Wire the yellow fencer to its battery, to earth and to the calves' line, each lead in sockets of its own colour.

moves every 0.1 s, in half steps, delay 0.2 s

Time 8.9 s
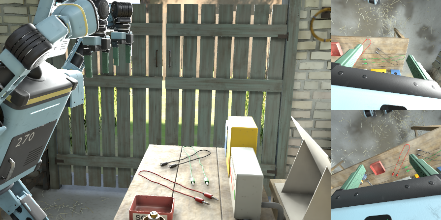C513 R445537566500600501530499595110e411510501 L457536637500600499529501596110e413508695

hold
B501501503
B504504512
B508508524
B512512536
B515516547
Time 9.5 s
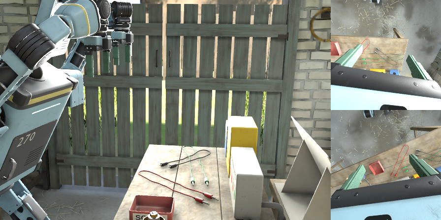C513 R446537568500600501528499596110e413510503 L457536640500600500527500596110e412508696

B518519556
B520521563
B522523570
B523524573
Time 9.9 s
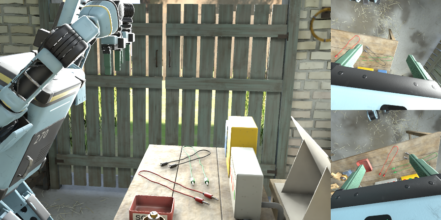C513 R457537588500600501513499599110e431510516 L456536660500600499512500599110e404508707

B524525575
B524526576
B523525573
B521524570
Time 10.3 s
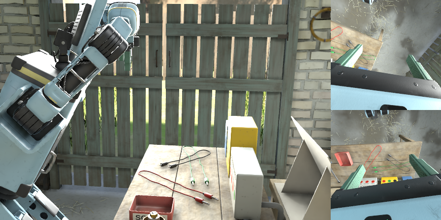C513 R466538619500600501490499599110e457510543 L450536689500600499489501599110e388508723

B519521563
B518518555
B515515547
B512512537
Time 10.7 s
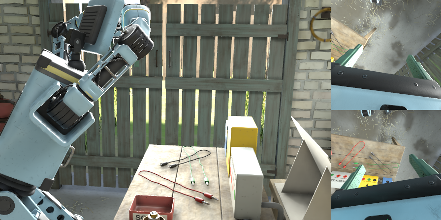C513 R468538649500600501470499595110e476510573 L437536715500600499469501595110e370508735

B508508525
B504504513
hold
hold
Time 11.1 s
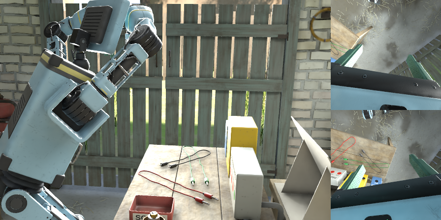C513 R467538664500600500460499592110e484510593 L430536726500600499459501591110e358508739

hold
hold
hold
R505508496500504500500
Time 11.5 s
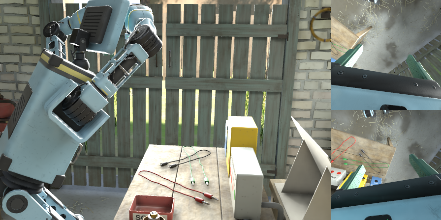C513 R467537663500600501460499592110e483510592 L430536725500600500460501591110e358508739

R511518488500512497460
R517528483502526496460
R523534481502540493460
R526538478502552490500
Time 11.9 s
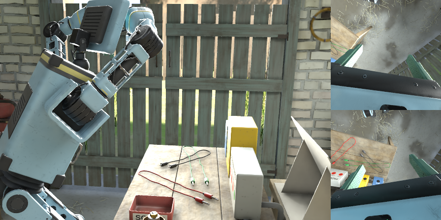C513 R469541661501600501470499595110e485511589 L430536725500600500460501591110e358508739

R526540475501558489500
R528546471500560487500e511504473
R531550469498560486460e513508478
R533552467497560487460e512508480
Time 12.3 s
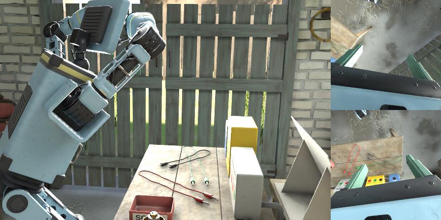C513 R474549656509600500506499600089e487510584 L430536725500600499460501591110e358508739

R534556466497560490473e520520483
R536560462494562490500e521522488
R537562461492562491500
R535564460492560491500
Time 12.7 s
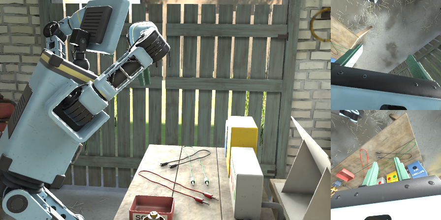C513 R482561649516598492550499587040e490513579 L430536725500600499460501591110e358508739

R533566459491560492500
R533566459491560492500
R533568459489560493500e512514493
R533568459489560496500e513518494
